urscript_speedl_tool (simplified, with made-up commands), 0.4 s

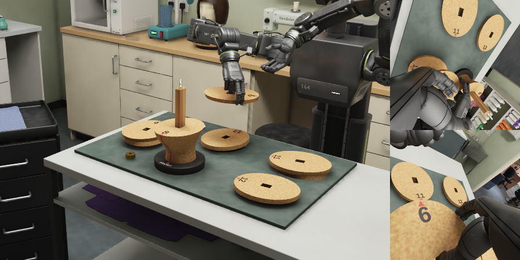R 145 536 1678, 0 100 2, 21 2 -98, 58, tips 13 4 104, 20 76 105, 5 74 105, -9 36 47, -18 35 43. L 242 409 1703, -83 -5 -55, 0 -100 9, 46, tips 12 -10 104, 17 -68 105, 3 -68 105, -11 -69 102, -23 -70 92. Base. Camera 1591, 1 36 93, 100 -2 0

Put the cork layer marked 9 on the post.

right: speedl(in_tool([-0.035, 0.052, -0.137, 0.02, 0.03, 1.21]), a=5)
right: rq_move(118)
right: set_thumb([0.000, 0.000, 0.000])
right: set_index([0.000, 0.000, 0.000])
right: set_middle([0.000, 0.000, 0.000])
right: set_ring([0.000, 0.000, 0.000])
right: set_little([0.000, 0.000, 0.000])
left: speedl(in_tool([0.000, 0.000, 0.000, 0.00, 0.00, 0.00]), a=5)
left: rq_move(110)
left: set_thumb([0.000, 0.000, 0.000])
left: set_index([0.000, 0.000, 0.000])
left: set_middle([0.000, 0.000, 0.000])
left: set_ring([0.000, 0.000, 0.000])
left: set_little([0.000, 0.000, 0.000])
set_base([0.000, 0.000, 0.000])
